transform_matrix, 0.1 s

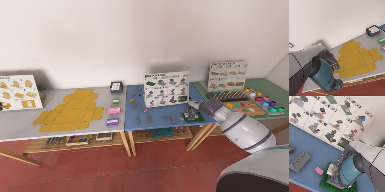R 510 -523 57, 1 -1 -100, 96 -29 1, 12, tips 21 35 153, 23 81 155, 9 55 79. L 589 478 394, 1 0 -100, -100 0 -1, 36, tips 21 -30 154, 30 -86 154, 5 -87 154. Base. Camera 169 -27 712, 69 -23 -69, -32 -95 0
right matrix: 0.289 0.957 0.006 0.510 0.957 -0.289 -0.007 -0.523 -0.005 0.008 -1.000 0.057; gripper: 0.012; thumb: 0.021 0.035 0.153; index: 0.023 0.081 0.155; middle: 0.009 0.055 0.079
left matrix: 0.003 -1.000 0.009 0.589 -1.000 -0.003 -0.003 0.478 0.003 -0.009 -1.000 0.394; gripper: 0.036; thumb: 0.021 -0.030 0.154; index: 0.030 -0.086 0.154; middle: 0.005 -0.087 0.154
base: 0.000 0.000 0.000

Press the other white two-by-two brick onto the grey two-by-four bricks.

right matrix: 0.288 0.958 0.007 0.510 0.958 -0.288 -0.007 -0.524 -0.005 0.008 -1.000 0.056; gripper: 0.000; thumb: 0.024 0.055 0.147; index: 0.026 0.063 0.149; middle: 0.009 0.056 0.078
left index: 0.030 -0.087 0.154
